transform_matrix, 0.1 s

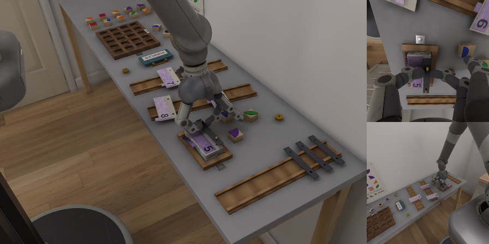R 581 -151 52, 6 -10 -99, 99 12 4, 10, tips 0 -19 158, 30 94 176, 0 14 160, -30 103 174. Camera 297 -844 723, 23 72 -66, 93 -36 -7
matrix: -0.119 0.991 0.057 0.581 0.987 0.124 -0.100 -0.151 -0.107 0.044 -0.993 0.052; gripper: 0.010; thumb: 0.000 -0.019 0.158; index: 0.030 0.094 0.176; middle: 0.000 0.014 0.160; ring: -0.030 0.103 0.174

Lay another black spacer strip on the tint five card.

matrix: -0.118 0.991 0.057 0.581 0.987 0.124 -0.100 -0.151 -0.107 0.045 -0.993 0.046; gripper: 0.000; thumb: 0.000 -0.016 0.156; middle: 0.000 0.007 0.156; ring: -0.030 0.108 0.170
